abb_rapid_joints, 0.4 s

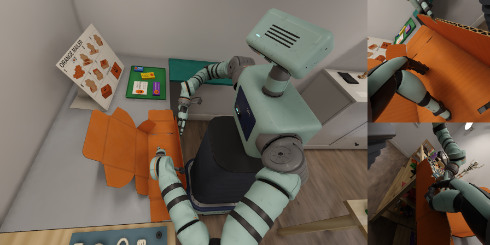R joints 18 53 -28 138 82 -58 -3, 335 -89 809, 9 32 -94, 26 91 33, 0, tips 27 65 80, 23 92 102, 5 34 54. L joints 64 58 -68 113 96 -51 -8, 431 79 773, 0 -3 -100, -11 99 -3, 81, tips 13 11 103, 18 -89 104, 3 -90 105. Torso joints 175. Base. Camera 454 410 1486, -16 -61 -78, -99 7 14
T_ROB_R: MoveAbsJ [18.1,53.4,-28.4,137.9,81.7,-58.1,-3.3], vmax, fine, tool0;
T_ROB_R: g_MoveTo 0.0;
T_ROB_R: Set_thumb [27.3,65.4,79.6];
T_ROB_R: Set_index [23.0,92.5,101.7];
T_ROB_R: Set_middle [4.7,34.1,54.1];
T_ROB_L: MoveAbsJ [64.2,58.0,-67.9,113.3,96.1,-51.1,-8.2], vmax, fine, tool0;
T_ROB_L: g_MoveTo 80.6;
T_ROB_L: Set_thumb [12.6,10.6,103.2];
T_ROB_L: Set_index [18.1,-89.2,104.2];
T_ROB_L: Set_middle [3.4,-90.2,105.1];
Set_torso [174.8];
Set_base [0.0,0.0,0.0];

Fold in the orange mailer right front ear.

T_ROB_R: MoveAbsJ [4.0,57.9,-23.1,138.9,82.9,-47.9,-15.8], vmax, fine, tool0;
T_ROB_R: Set_thumb [27.5,65.6,79.4];
T_ROB_R: Set_index [23.8,92.3,101.7];
T_ROB_R: Set_middle [4.7,34.1,53.1];
T_ROB_L: MoveAbsJ [64.3,57.1,-68.8,112.3,95.5,-51.9,-7.8], vmax, fine, tool0;
T_ROB_L: g_MoveTo 72.7;
T_ROB_L: Set_thumb [12.7,8.3,104.0];
T_ROB_L: Set_index [18.0,-89.3,104.2];
T_ROB_L: Set_middle [3.4,-87.6,106.3];
Set_base [-0.1,0.0,0.0];
